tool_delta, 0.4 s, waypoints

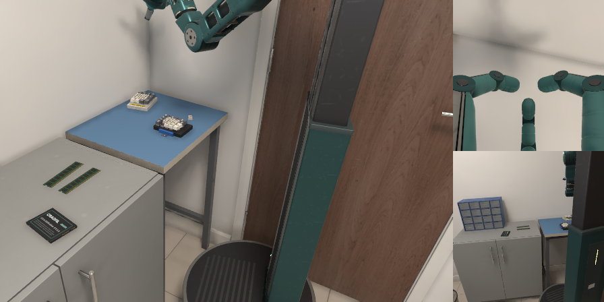R -254 242 1417, -22 45 86, 31 -81 50, 27, tips 0 -22 137, 19 11 137, -19 11 136. Base. Camera 632, 5 52 86, 100 -9 0

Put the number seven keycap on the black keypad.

R463464517498512440500i500500500m500500500 B500500500
